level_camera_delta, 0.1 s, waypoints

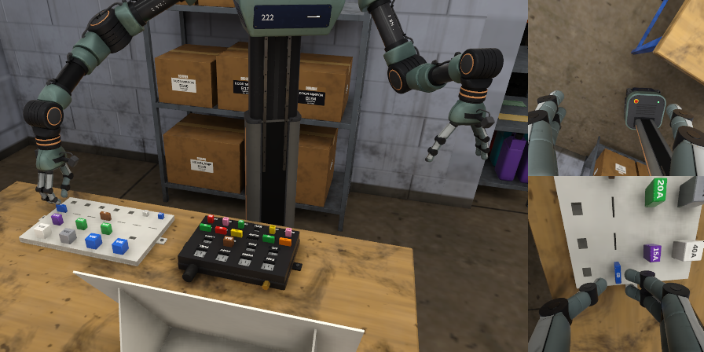R -563 629 1006, -2 100 -8, -26 -8 -96, 22, tips 0 -20 145, 12 19 147, -12 19 146. L 505 474 982, 0 100 0, -98 0 -19, 126, tips 0 75 145, 12 -74 147, -12 -74 147. Base. Camera 678, 1 48 87, 100 -1 0

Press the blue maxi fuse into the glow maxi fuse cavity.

R502502495500500500501t500500500i500501500m500500500 L500500500500500500500 B500500500
